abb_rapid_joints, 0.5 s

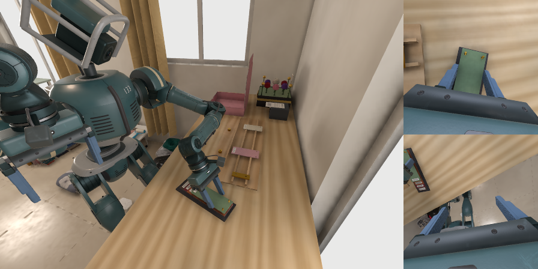R joints 122 61 -85 120 -58 109 -114, 321 -241 304, 0 0 -100, 0 -100 0, 110. L joints 66 27 -80 108 -140 86 75, 496 58 35, 51 -3 -86, -6 -100 0, 57. Torso joints 335. Base. Camera 699 -300 563, -49 68 -54, 82 57 -3
T_ROB_R: MoveAbsJ [122.4,60.6,-85.1,120.3,-58.1,109.3,-114.0], vmax, fine, tool0;
T_ROB_R: g_MoveTo 110.0;
T_ROB_L: MoveAbsJ [65.7,27.2,-80.3,108.1,-140.4,86.5,74.6], vmax, fine, tool0;
T_ROB_L: g_MoveTo 57.0;
Set_torso [335.4];
Set_base [0.0,0.0,0.0];

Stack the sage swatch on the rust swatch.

T_ROB_L: MoveAbsJ [65.1,27.2,-80.6,107.8,-141.0,85.9,74.7], vmax, fine, tool0;
T_ROB_L: g_MoveTo 72.0;
